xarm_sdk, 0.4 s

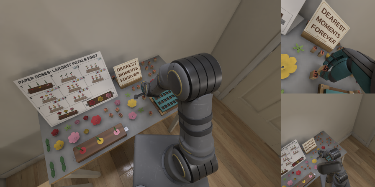R 448 144 71, 3 4 -100, 99 15 3, 15, tips 13 25 104, 20 54 105, 5 53 106. Base. Head 1 57. Camera 9 160 738, 54 1 -84, 1 -100 0
arm.set_servo_cartesian([447.6, 144.0, 70.8, 178.0, -1.8, 98.7])
arm.set_gripper_position(159)
arm.move_thumb(13.0, 25.4, 104.3)
arm.move_index(20.0, 53.7, 104.9)
arm.move_middle(5.4, 52.5, 105.7)
base.move(0.0, 0.0, 0.0)
head.move(0.8, 57.2)

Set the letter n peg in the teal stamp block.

arm.set_servo_cartesian([429.4, 56.4, 82.5, 173.3, -6.4, 113.8])
arm.set_gripper_position(1)
arm.move_thumb(13.6, 39.7, 99.6)
arm.move_index(19.3, 48.0, 103.2)
arm.move_middle(4.8, 44.2, 102.0)
